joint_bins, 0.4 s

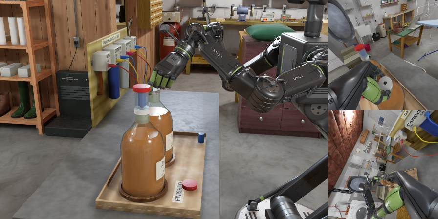R joints 44 22 1 119 -97 76 -82, 444 -86 411, -15 98 16, 93 19 -32, 96, tips 15 -12 123, 21 106 124, 4 106 125, -13 107 122, -28 104 102. L joints 77 36 -48 85 30 -104 93, 639 299 271, 38 -17 -91, -46 -89 -2, 24, tips 14 -19 124, 15 -72 125, 6 -45 63, -10 -42 56, -22 -42 51. Torso joints 345. Camera 600 1366 585, 0 -94 -34, -100 -1 1

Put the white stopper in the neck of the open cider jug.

128 128 128 128 128 128 128 255 128 128 128 128 128 128 128 128 128 128 128 128 128 128 128 135 126 131 134 133 118 123 77 127 135 129 127 120 129 128 128 128 128 128 128 128 128 128 128
